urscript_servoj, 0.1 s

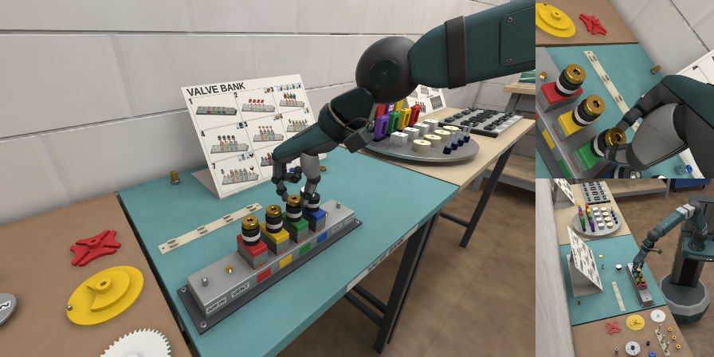R joints 42 24 84 35 0, 540 -414 119, 0 0 -100, 74 -67 0, 10, tips 14 29 125, 16 62 126, 6 45 69. Torso joints 472. Base. Camera 659 -55 360, -17 -86 -47, -98 21 -2
servoj([0.7358, 0.4167, 1.4642, 0.6179, -0.0053])
rq_move(229)
set_thumb([0.014, 0.029, 0.125])
set_index([0.016, 0.062, 0.126])
set_middle([0.006, 0.045, 0.069])
set_torso([0.472])
set_base([0.000, 0.000, 0.0000])

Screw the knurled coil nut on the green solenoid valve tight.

servoj([0.7355, 0.4158, 1.4640, 0.6190, -0.0046])
rq_move(214)
set_thumb([0.015, 0.024, 0.125])
set_index([0.016, 0.066, 0.126])
set_middle([0.006, 0.045, 0.068])
set_base([0.000, 0.000, 0.0002])
